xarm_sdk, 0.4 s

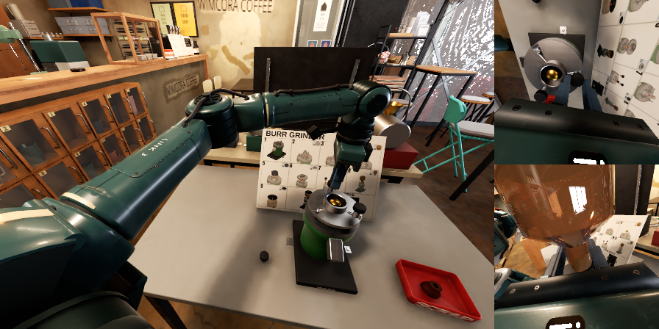R 478 -301 312, 17 98 1, 98 -17 0, 42. L 532 9 228, 0 0 -100, 99 14 0, 23. Base. Head 29 35. Camera 107 42 527, 72 39 -57, 48 -88 0
right.set_servo_cartesian([478.3, -300.5, 312.3, 31.9, -89.6, -132.0])
right.set_gripper_position(322)
left.set_servo_cartesian([532.5, 9.4, 227.9, 179.7, 0.0, 98.3])
left.set_gripper_position(179)
base.move(0.0, 0.0, 0.0)
head.move(28.7, 34.7)

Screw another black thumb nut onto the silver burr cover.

right.set_servo_cartesian([478.0, -300.6, 312.8, 29.5, -89.5, -129.6])
right.set_gripper_position(246)
left.set_servo_cartesian([531.1, 9.7, 227.7, 180.0, 0.0, 98.3])
left.set_gripper_position(295)
head.move(28.6, 34.7)
